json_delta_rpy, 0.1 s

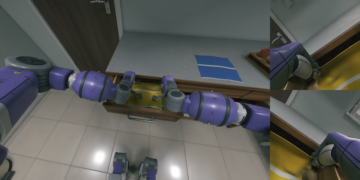R 548 -117 764, 44 0 -90, 90 -1 44, 0, tips 12 45 125, 23 50 126, 3 51 127, -13 47 122. L 550 79 765, 44 0 -90, -90 1 -44, 0, tips 17 -41 125, 22 -50 126, 6 -46 125, -13 -47 122. Base. Head 8 56. Camera 177 10 1225, 55 8 -83, 14 -99 0

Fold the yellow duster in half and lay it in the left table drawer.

{"right": {"position": {"x": -0.7, "y": 0.0, "z": -6.9}, "rotation": {"roll": -0.2, "pitch": -0.4, "yaw": 0.0}}, "left": {"position": {"x": -0.6, "y": 0.3, "z": -7.3}, "rotation": {"roll": -0.1, "pitch": -0.4, "yaw": 0.0}}}
